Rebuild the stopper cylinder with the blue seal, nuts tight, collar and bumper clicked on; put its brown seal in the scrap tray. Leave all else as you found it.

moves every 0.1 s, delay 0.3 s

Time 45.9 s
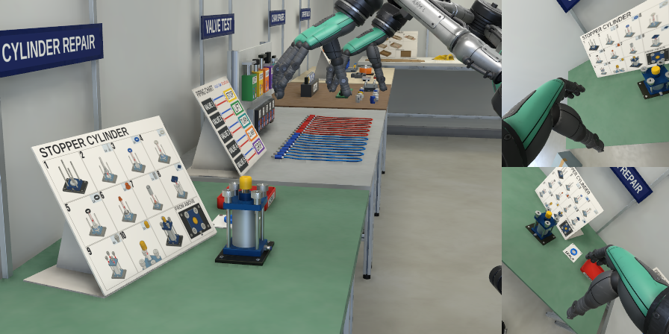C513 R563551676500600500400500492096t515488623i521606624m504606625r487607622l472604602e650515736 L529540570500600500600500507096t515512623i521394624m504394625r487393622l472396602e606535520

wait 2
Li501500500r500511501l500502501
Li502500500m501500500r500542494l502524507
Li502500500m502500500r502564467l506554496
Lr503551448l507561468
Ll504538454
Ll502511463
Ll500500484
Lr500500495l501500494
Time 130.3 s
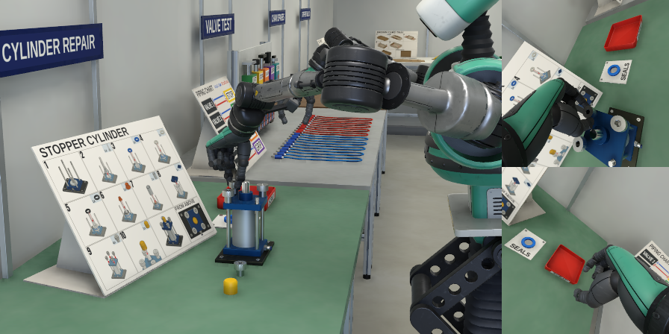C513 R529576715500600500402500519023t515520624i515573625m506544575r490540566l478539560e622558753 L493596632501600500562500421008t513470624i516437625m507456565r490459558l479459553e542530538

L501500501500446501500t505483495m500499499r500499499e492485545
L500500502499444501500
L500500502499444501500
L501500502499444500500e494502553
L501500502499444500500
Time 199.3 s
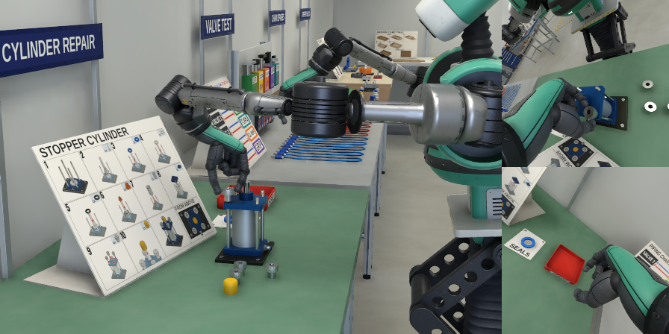C513 R529576716500600500402500519023t515520624i515573625m506544575r490540566l478539560e621559753 L490596618500600501408501461016t514475625i515432625m506457574r490460566l479461559e531547563

hold
L500499500499499500500t501494500i500507500
L500499500499497500500
L500500500500493500500t500494499i500507499
L500500500500486500500t500496499i500506498
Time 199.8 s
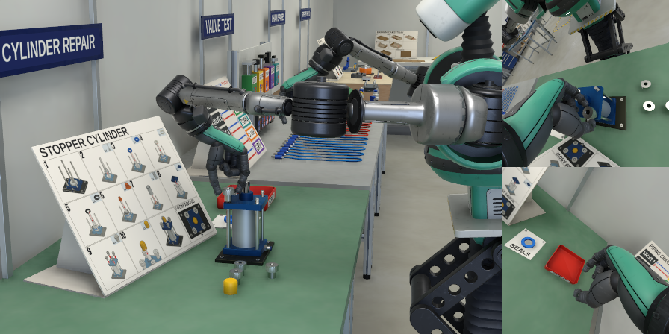C513 R529576716500600500402500519023t515520624i515573625m506544575r490540566l478539560e621559753 L490596618500600500407500463016t514475625i515431626m506457574r490460566l479461559e531547564

L500500499500469500500t501489497i502511496m500500498r500500498l500500499
L500500499500453500500t503483495i503517494m500500497r500500497l500500497e512499450
L500499498501446500500t503481494i503517494m500500497
L500499498501445501500m500500497r500500497e522494446
L500499498501444501500t503483495i502517494m500500497r500500497l501499498
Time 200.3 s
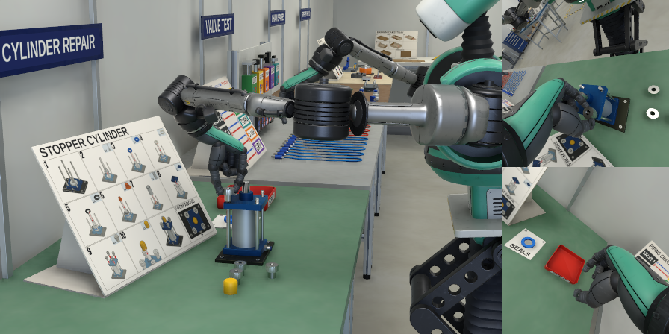C513 R529576716500600500402500519023t515520624i515573625m506544575r490540566l478539560e621559753 L490596618500600499414499448010t514472625i515437626m506457574r490460566l479461559e532548557

L500499498501445500500m500500497l501499498e524488460
L500499499501450500500t504484495m500500497r500500497l501499498e520479473
L500499499501454501500m500500497l500500498
L501499499501457501500m500500497r500499497l500500498
L501499499501458501500
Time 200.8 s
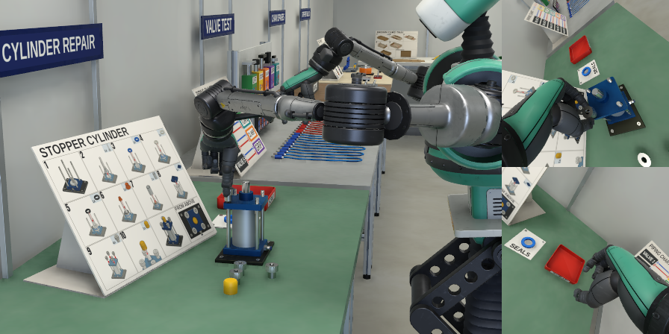C513 R529576716500600500402500519023t515520624i515573625m506544575r490540566l478539560e621559753 L490596618500600499497499400009t514470624i515437625m507456569r490460561l479460555e543544532

L501499499500459501500m500499497r500499498l500499498
L500499499499455500500e494496509
L500499500499450500500
L500500500499447501500t501484495r500499499
L500499501499445501500
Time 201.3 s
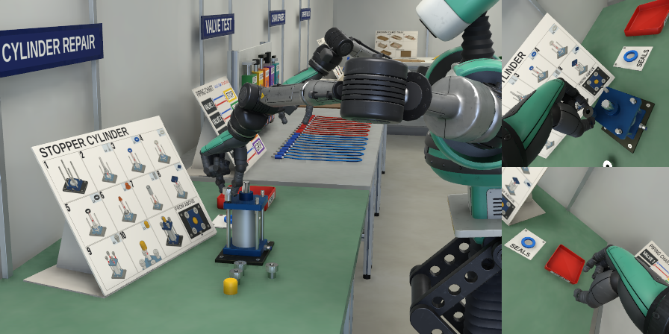C513 R529576716500600500402500519023t515520624i515573625m506544575r490540566l478539560e621559753 L490596618500600500576500435009t516470624i515437625m507456564r490459558l479459552e548534527

L500499501499444501500e480490546
L501499501499444501500i503518494r499498499e483488550
L501499501499444500500e486491552
L501499501499444500500
L501500501499445500500e492500549
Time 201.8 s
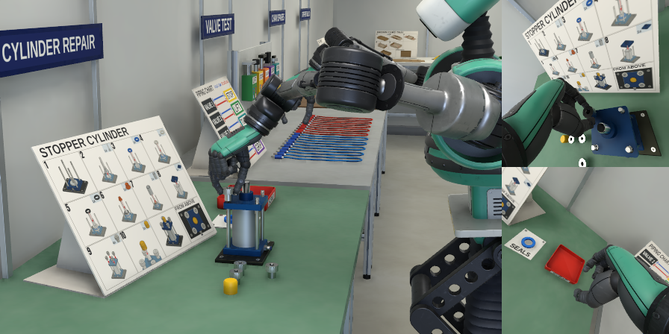C513 R529576716500600500402500519023t515520624i515573625m506544575r490540566l478539560e621559753 L490596618501600501597499526009t515470624i515437625m507455563r490458556l478459551e539532543

L501500501499445499500e499489550
L501497502499459500500
L500495501499480500500e502494518
L500496500e501497506
hold
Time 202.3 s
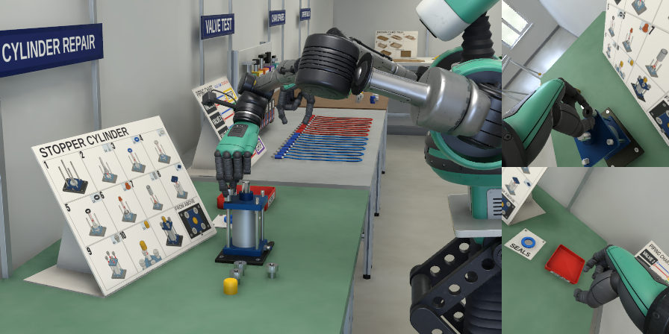C513 R529576716500600500402500519023t515520624i515573625m506544575r490540566l478539560e621559753 L491596618500600501528499596009t515470624i515437625m507455563r489457556l478459551e534528568

hold
hold
L501497500
L501486499t501485496i503516495e505487501
L502476495500503500500t501486496e509478495
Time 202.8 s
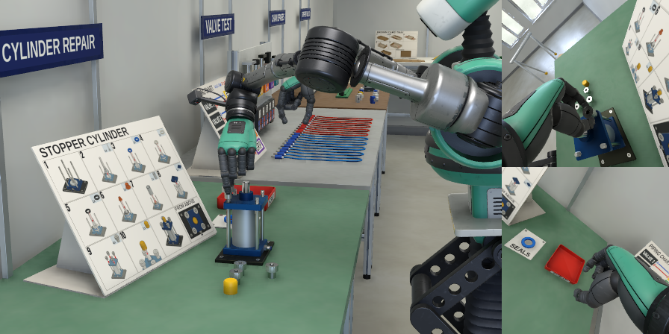C513 R529576716500600500402500519023t515520624i515573625m506544575r490540566l478539560e622558753 L491595618500600500511500599009t515470624i515437625m507455563r489457556l478459551e535527573

L508478481500519500500t501487497i502514496e511476470
L515488464500535500500e516478441
L521497453500544500500t501488497e521490422
L522503450499547500500i502513496
L521514454499547500500
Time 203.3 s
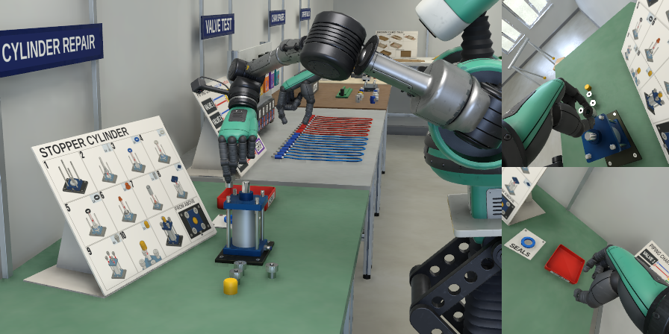C513 R529576716500600500402500519023t515520624i515573625m506544575r490540566l478539560e622559753 L492588615500600500522500597010t515471624i516437625m507455563r489457556l478459551e538520568

L520525458499545499500i502512496
L519530462499542499500
L518530464500540499500
L515536472500538500500i502512497
L511543479500534500500
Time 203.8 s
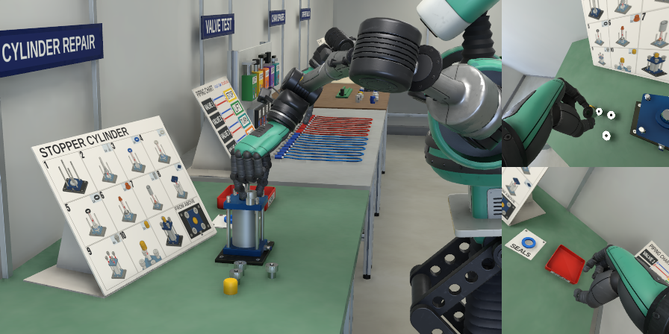C513 R529576715500600500402500519023t515520624i515573625m506544575r490540566l478539560e622558753 L503593590500600500588500548010t515471624i515437625m507455563r489457556l478459551e554524525

L506543487500525500500
L501538494500514500500
L499533499500506500500e500507501
L500529500500502500500e495504503
L500519499e496503503
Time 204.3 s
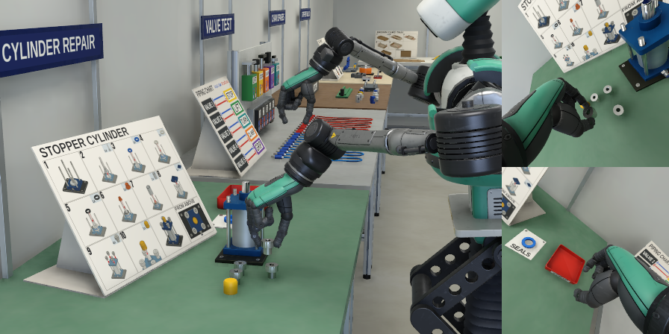C513 R530575715500600500402500519023t515520624i515573625m506544575r490540566l478539560e622558753 L510613578500600500599500486010t515471624i516437626m507455563r489457556l478459551e580550503

Le499501502
L501501500
hold
hold
L499501500
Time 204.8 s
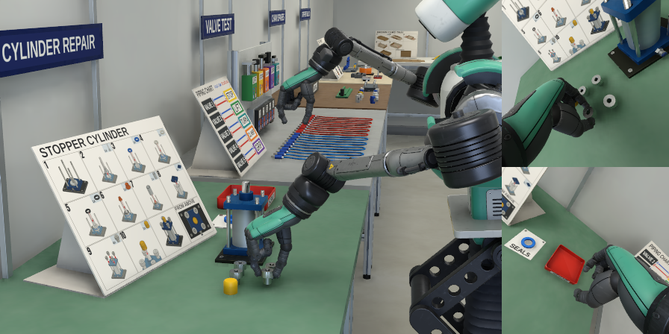C513 R529576716500600500402500519023t515520624i515573625m506544575r490540566l478539560e621559753 L510625577500600500598500480010t515471624i516437626m507455563r489457556l478459551e578552503

L499503500
L500504500
L500505499
L500505499
L500499500
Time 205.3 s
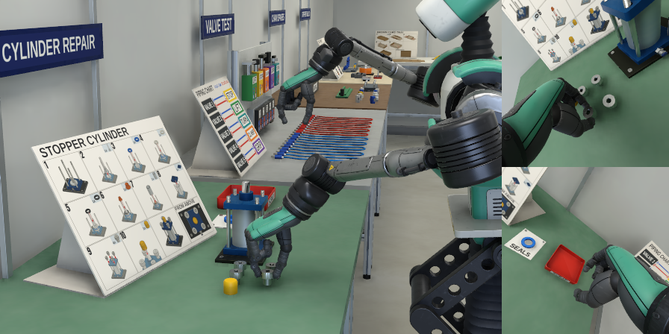C513 R529576716500600500402500519023t515520624i515573625m506544575r490540566l478539560e621559753 L510626577500600500598500480010t515471624i516437626m507455563r489457556l478459551e578552503

hold
L500500500
hold
hold
hold
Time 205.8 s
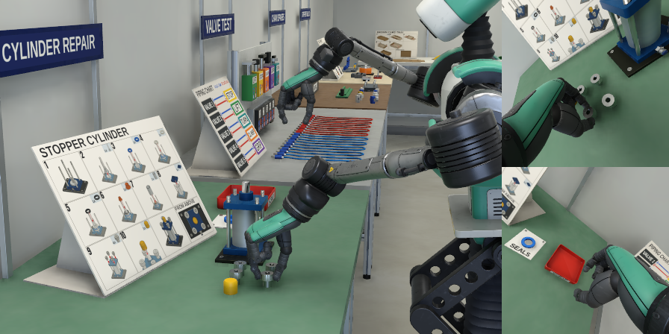C513 R529576716500600500402500519023t515520624i515573625m506544575r490540566l478539560e621559753 L510626577500600500598500480010t515471624i516437626m507455563r489457556l478459551e578552503

Lt502489497i501511497
Lt501495499i500505499
Lt500501500i500499500
hold
Lt500502500i500498500
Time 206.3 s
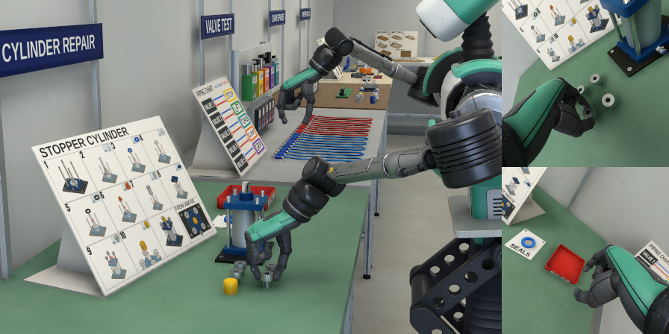C513 R529576716500600500402500519023t515520624i515573625m506544575r490540566l478539560e621559753 L510627577500600500598500480010t515471624i516437626m507455563r489457556l478459551e578552503

Lt500502500i500498500
Lt500504500i500496500
Lt500509500i500491500m500501505r500502504l500500503
Li500491500m500502507r500501503l500501503
Lt500505500m500502508r500502507l501502506
Li500498499m499500506r500501504
Lm499499504r500500504l500500503
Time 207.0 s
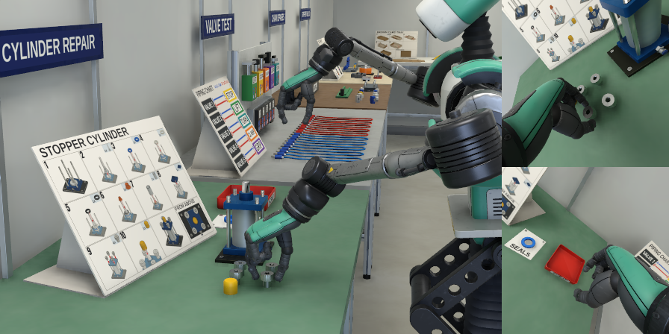C513 R529576716500600500402500519023t515520624i515573625m506544575r490540566l478539560e621559753 L510627577500600500598500480019t515477625i515430626m507456564r490457557l478459552e578552503

Lm500499503r500500502l500500502
Lr500500502
L500499500
L500487500r500500501l501500501
L500471500r500501501
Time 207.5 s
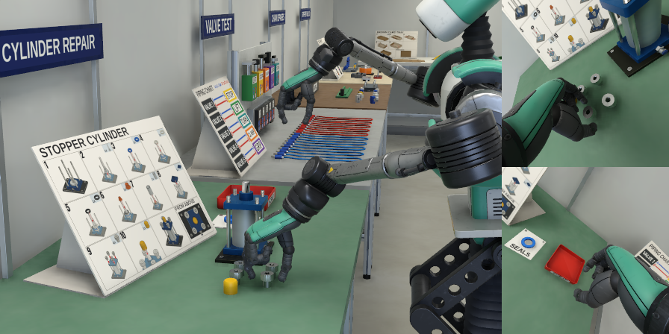C513 R529576716500600500402500519023t515520624i515573625m506544575r490540566l478539560e621559753 L510627577500600500598500480026t515482625i515425625m506457573r490459563l478460557e578552503

L500457501
L501450503r500501501
L498452514
L494458528
L491464538e459476519
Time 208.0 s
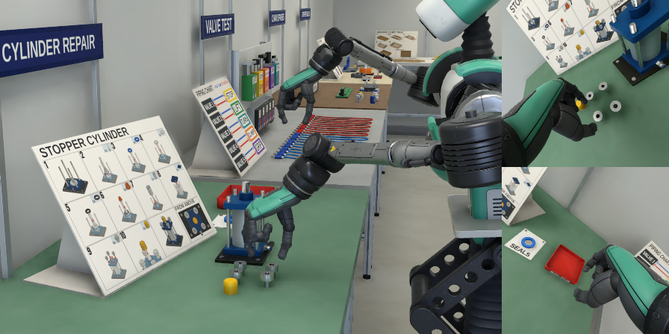C513 R529576716500600500402500519023t515520624i515573625m506544575r490540566l478539560e621559753 L510613578500600500598500480026t515482625i515425625m506457574r490460566l479461559e581552502

L490467543e458476524
L490472546e458474530
L490477548
L489486550
L489495551
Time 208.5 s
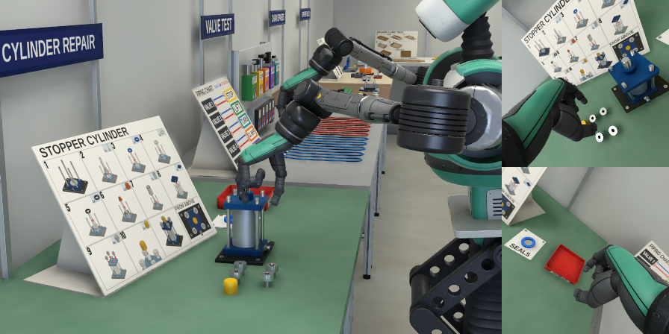C513 R529576716500600500402500519023t515520624i515573625m506544575r490540566l478539560e621559753 L506592595500600500598500480026t515482625i515425625m507457574r490460566l479461559e567543509

L490499545e472487539
L492499536e480490533
L495500522e489494520
hold
L500500500
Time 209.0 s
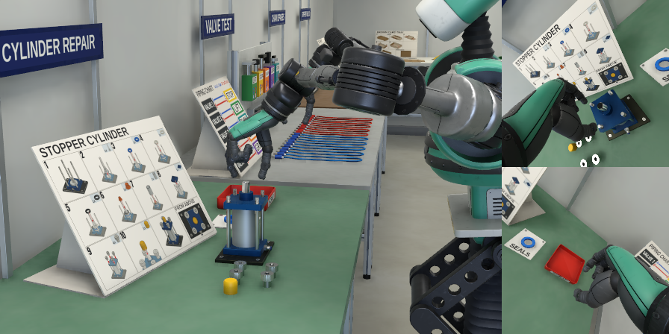C513 R529576716500600500402500519023t515520624i515573625m506544575r490540566l478539560e621559753 L500588620500600499598499480026t515482625i515425625m506457574r490460566l479461559e547532530

hold
hold
hold
L501510500
L501520500
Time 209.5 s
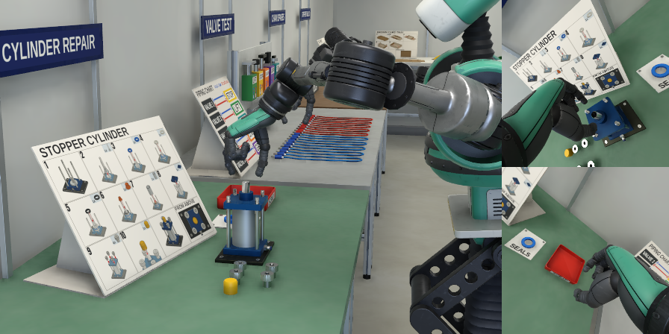C513 R529576716500600500402500519023t515520624i515573625m506544575r490540566l478539560e621559753 L499588623500600500598500480026t515482625i515425625m506457574r490460566l479461559e544530536

L501522500
L500518499
L500516499
L500514500
L501509500
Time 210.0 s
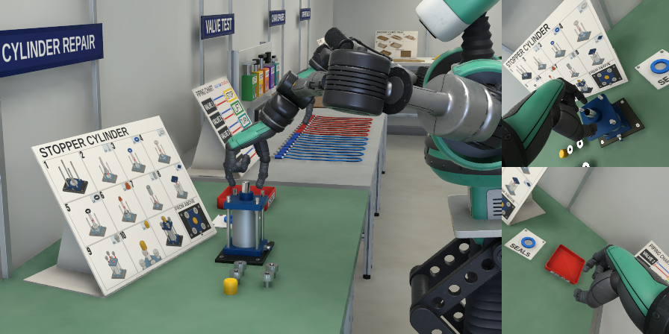C513 R529576716500600500402500519023t515520624i515573625m506544575r490540566l478539560e621559753 L499594624500600500598500480026t515482625i515425625m507457574r490460566l479461559e543533536

hold
hold
Lt501494500i500505500
Lt501488500i500510500
Lt500488500i500511500
Lt500497499i500502500
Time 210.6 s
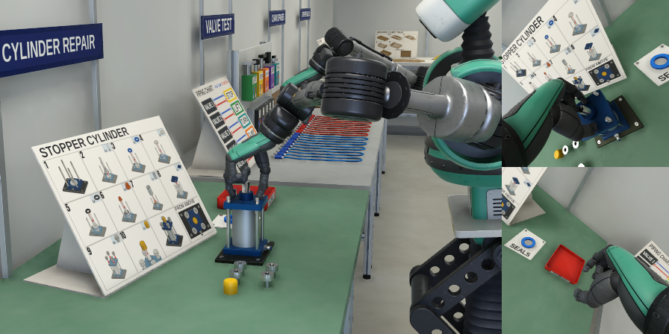C513 R529576716500600500402500519023t515520624i515573625m506544575r490540566l478539560e621559753 L499600623500600500598500480026t515482625i515425625m507456574r490460566l479461559e542535536

Lt501493497i501506498m500500498r500499498l500500499
Lt501488496i502511496m500500497r500500497l500500497
Lt501487497i501512497m500500497
Lt501487497i501512497m500500497r500500497
L500495501t501486497i501512497m500500497r500500497l501499498
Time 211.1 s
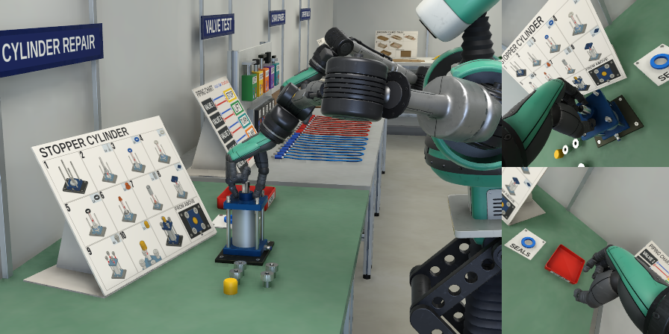C513 R529576716500600500402500519023t515520624i515573625m506544575r490540566l478539560e621559753 L499600623500600500598500480014t515474624i515432625m507456574r490460566l479460559e542535536

L500487501i502514496m500500497l501499498
L500480501t501485496i502515496m500500497r500500497l501499498
L501478500t502484496i503516496m500500497l500500498e504489498
L501476500m500500497r500499497l500500498e504489498
L501472500500501500500m500500497l500500498e504490499
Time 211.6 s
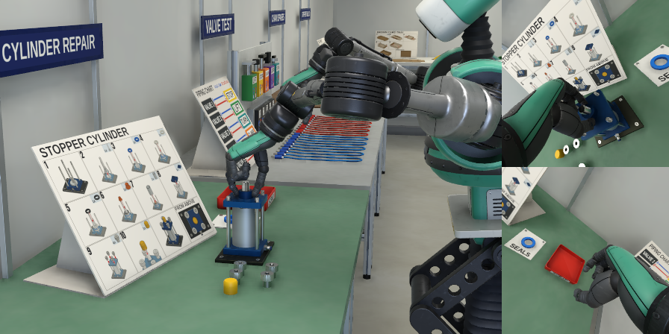C513 R529576716500600500402500519023t515520624i515573625m506544575r490540566l478539560e621559753 L499598623500600500598500480012t515472624i515433625m507456569r490460561l479460555e542535536

L499473495e506492495
L498477485m500499498r500499498l500499498e510495487
L496485471e516502475
L494492458e522508467
L492498450r500498499e526514464
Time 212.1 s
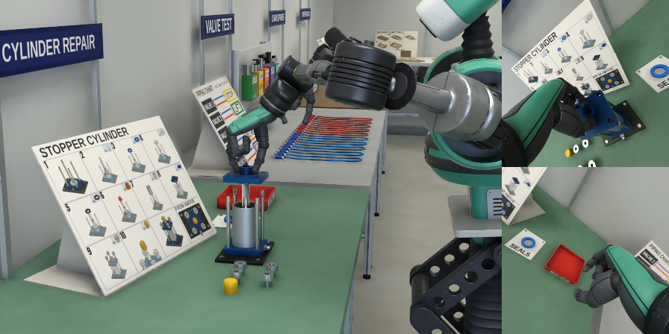C513 R529576716500600500402500519023t515520624i515573625m506544575r490540566l478539560e621559753 L499585623500600500598500479012t515472624i516433625m507456564r490459558l479459552e544530535

L492499448e529516465
L492501448e531517467
L493502449
L493509452
L493522457
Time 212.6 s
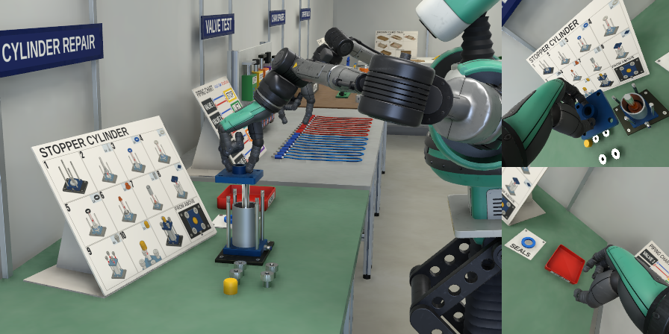C513 R529576716500600500402500519023t515520624i515573625m506544575r490540566l478539560e621559753 L496581601500600500598500479013t515472624i516433625m507455563r490457556l478458551e557535518

L493531460
L494534461
L495534461
L494533460
L494533461
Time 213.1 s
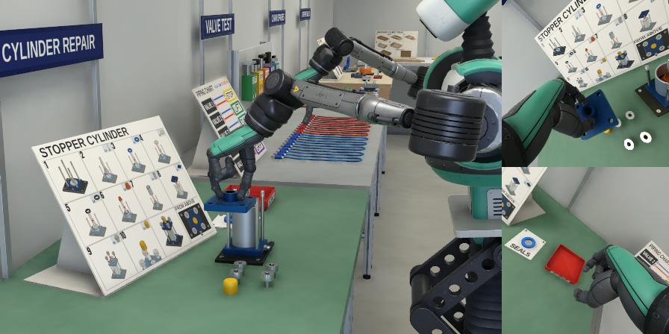C513 R529576716500600500402500519023t515520624i515573625m506544575r490540566l478539560e621559753 L492590576500600500598500479013t515472624i516433625m507455563r490457556l478458551e572545506

L494532462
L495531468
L497530477
L499528488
L500526496t503484495i501516495
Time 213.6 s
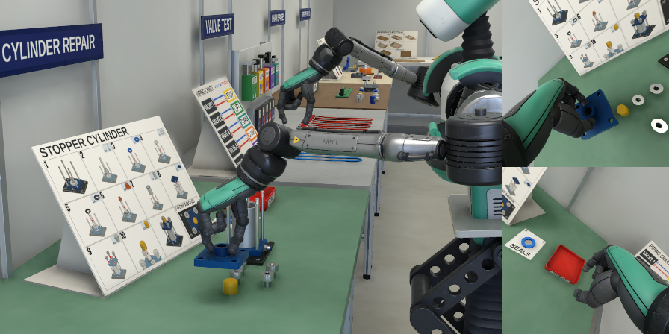C513 R529576716500600500402500519023t515520624i515573625m506544575r490540566l478539560e621559753 L490607557500600500598500479013t515472624i516433625m507455563r490457556l478458551e583552502

L500519500
L500508500
hold
hold
hold
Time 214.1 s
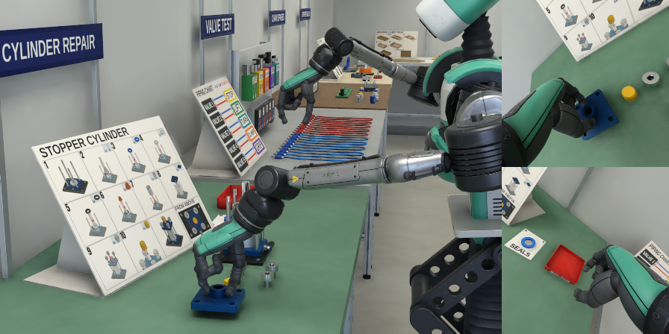C513 R529576716500600500402500519023t515520624i515573625m506544575r490540566l478539560e621559753 L489623549500600500598500479012t516472624i515433625m507455563r490457556l478458551e583553502

L501500501
L500502501t500484495
L500503500
L500503500
L501504500
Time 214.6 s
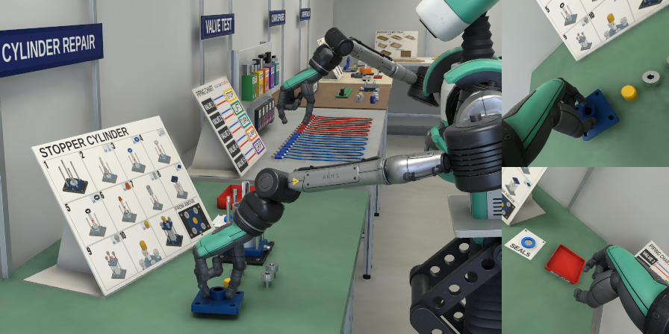C513 R529576716500600500402500519023t515520624i515573625m506544575r490540566l478539560e621559753 L489624549500600500598500479012t517472624i515433625m507455563r490457556l478458551e583553502

L501504500
L500498500
L500498500t500485496
hold
hold
